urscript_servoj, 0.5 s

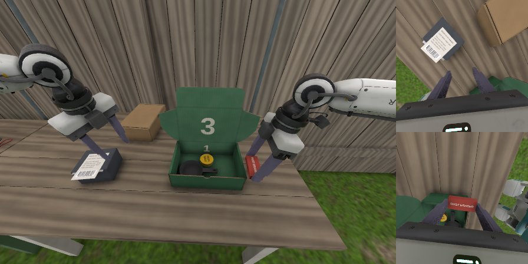R joints 113 51 -108 111 -71 75 -27, 429 -176 117, 2 20 -98, -99 10 0, 84. L joints 120 59 -109 111 -80 85 -68, 459 279 162, 17 -1 -98, 87 -46 16, 66. Torso joints 292. Base. Camera 156 1 472, 78 1 -62, 2 -100 0
servoj([1.9637, 0.8857, -1.8799, 1.9377, -1.2461, 1.3074, -0.4794]) # right
rq_move(87) # right
servoj([2.1020, 1.0255, -1.8955, 1.9308, -1.4016, 1.4879, -1.1834]) # left
rq_move(123) # left
set_torso([0.292])
set_base([0.000, 0.000, 0.0000])

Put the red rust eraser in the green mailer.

servoj([1.9084, 0.5979, -1.8456, 1.6610, -1.1946, 1.2853, -0.5444]) # right
rq_move(123) # right
servoj([2.1011, 1.0261, -1.8957, 1.9317, -1.4015, 1.4863, -1.1832]) # left
